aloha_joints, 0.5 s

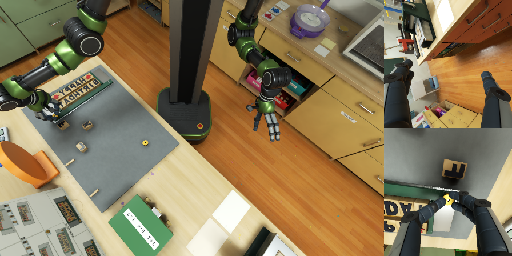R joints 53 34 46 -16 -115 -26, 373 -645 44, 4 -2 -100, 88 -48 4, 7, tips 0 -12 143, 12 10 146, -12 13 143. L joints 10 -12 124 0 -100 -1, 494 296 177, 77 13 -62, -61 -10 -78, 126, tips 0 75 145, 12 -74 147, -12 -74 147. Torso joints 691. Base. Camera 793 -93 869, -41 10 -91, 2 99 10
[0.177, -0.215, 2.166, -0.007, -1.746, -0.014, 1.00, 0.000, 0.075, 0.145, 0.012, -0.074, 0.147, -0.012, -0.074, 0.147, 0.920, 0.595, 0.807, -0.274, -2.004, -0.458, 0.05, 0.000, -0.012, 0.143, 0.012, 0.010, 0.146, -0.012, 0.013, 0.143, 0.691, 0.000, 0.000, 0.000]

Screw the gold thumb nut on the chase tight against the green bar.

[0.178, -0.215, 2.166, -0.006, -1.747, -0.015, 1.00, 0.000, 0.075, 0.145, 0.012, -0.074, 0.147, -0.012, -0.074, 0.147, 0.866, 0.477, 1.009, -0.586, -1.819, -1.094, 0.25, 0.000, -0.024, 0.146, 0.012, 0.021, 0.147, -0.012, 0.026, 0.148, 0.691, 0.000, 0.000, -0.001]
